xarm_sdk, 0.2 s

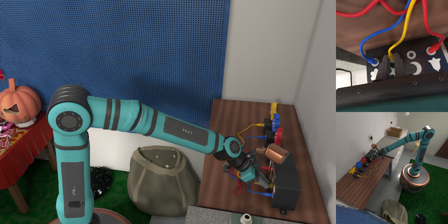R 791 -99 49, 66 -31 -69, 43 90 0, 12. Base. Camera 287 -709 873, 17 81 -56, 97 -23 -3
arm.set_servo_cartesian([791.3, -99.2, 48.5, 179.8, 46.5, 154.6])
arm.set_gripper_position(89)
base.move(0.0, 0.0, 0.0)

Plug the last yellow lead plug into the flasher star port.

arm.set_servo_cartesian([791.5, -99.9, 47.8, 179.7, 46.4, 154.1])
arm.set_gripper_position(197)
base.move(-0.2, 0.1, 0.0)
